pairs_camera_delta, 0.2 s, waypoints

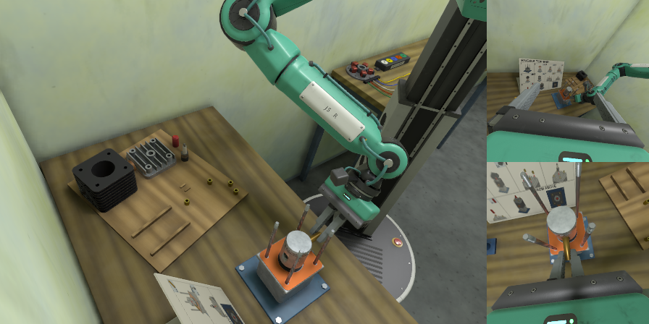R 161 151 714, -52 77 37, -58 -64 51, 12. L 510 64 337, -97 10 24, 2 -89 45, 110. Camera 754, 11 -68 -72

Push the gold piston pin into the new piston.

R: position x=-6 y=+2 z=-4 grip=-4 | L: position x=+0 y=+0 z=+0 rotation rx=+0.0 ry=+0.0 rz=-0.1
